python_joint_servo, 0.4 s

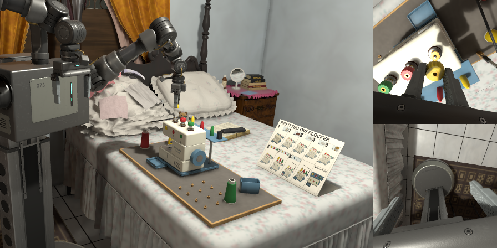R joints 161 14 -123 117 -45 56 -164, 371 -110 1223, 0 0 -100, 0 -100 0, 110. L joints 134 24 97 108 52 29 152, 258 663 1033, 0 0 -100, -38 92 0, 29. Torso joints 705. Base. Camera 1323 -886 1529, -51 80 -30, 83 56 7
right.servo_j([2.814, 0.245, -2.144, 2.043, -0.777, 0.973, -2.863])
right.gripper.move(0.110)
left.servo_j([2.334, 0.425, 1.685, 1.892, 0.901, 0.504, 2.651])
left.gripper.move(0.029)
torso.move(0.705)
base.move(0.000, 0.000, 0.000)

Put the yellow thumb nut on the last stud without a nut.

right.servo_j([2.813, 0.244, -2.144, 2.042, -0.777, 0.972, -2.862])
left.servo_j([2.327, 0.437, 1.704, 1.897, 0.884, 0.484, 2.649])
left.gripper.move(0.000)
